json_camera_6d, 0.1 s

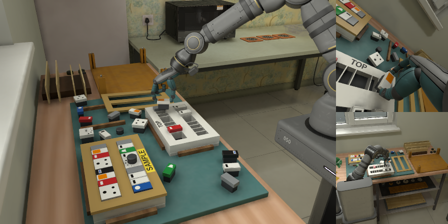R -16 -43 970, 1 89 46, -100 -1 4, 24, tips 13 14 104, 13 64 105, 5 38 53. Base. Camera 1321, 0 -89 -46
{"arm": {"position": [-0.016, -0.043, 0.970], "rotation": [-0.040, 0.462, -0.886, -0.999, -0.011, 0.039], "gripper": 0.024, "thumb": [0.013, 0.014, 0.104], "index": [0.013, 0.064, 0.105], "middle": [0.005, 0.038, 0.053]}, "base": [0.000, 0.000, 0.000]}

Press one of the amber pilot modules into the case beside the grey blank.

{"arm": {"position": [-0.020, -0.046, 0.979], "rotation": [0.195, 0.453, -0.870, -0.981, 0.097, -0.169], "gripper": 0.010, "thumb": [0.014, 0.030, 0.101], "index": [0.014, 0.049, 0.102], "middle": [0.005, 0.038, 0.053]}, "base": [0.000, 0.000, 0.000]}
